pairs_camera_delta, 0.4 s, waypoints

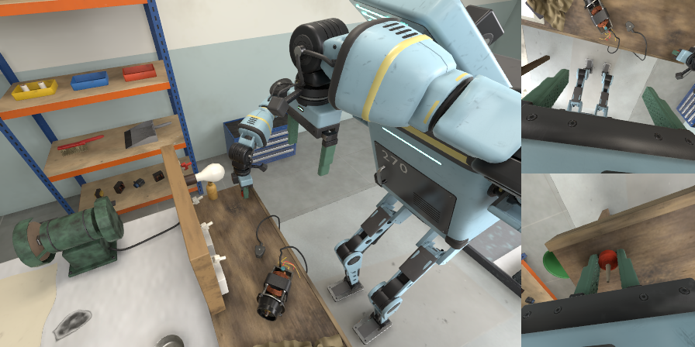R -67 82 1077, 3 75 66, 32 62 -72, 27. L 98 -44 535, 3 75 66, -41 -59 69, 110. Camera 780, -3 -75 -66

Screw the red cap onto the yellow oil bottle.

R: position x=+0 y=-2 z=+0 rotation rx=+0.1 ry=+0.0 rz=+0.0 grip=-27 | L: position x=-1 y=+1 z=+3 rotation rx=+0.1 ry=+0.0 rz=+0.7
